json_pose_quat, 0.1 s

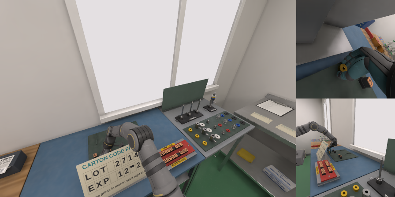R 485 190 20, 0 0 -100, -47 88 0, 23, tips 13 20 104, 18 56 105, 4 56 105. Base. Head -26 31. Camera 21 119 742, 77 -38 -52, -45 -90 0
{"arm": {"position": [0.485, 0.190, 0.020], "rotation": [0.000, -0.240, 0.971, -0.002], "gripper": 0.023, "thumb": [0.013, 0.020, 0.104], "index": [0.018, 0.056, 0.105], "middle": [0.004, 0.056, 0.105]}, "base": [0.000, 0.000, 0.000], "head": [-0.461, 0.546]}

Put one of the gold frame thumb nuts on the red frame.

{"arm": {"gripper": 0.017, "thumb": [0.013, 0.024, 0.104], "index": [0.018, 0.054, 0.105], "middle": [0.004, 0.053, 0.105]}}
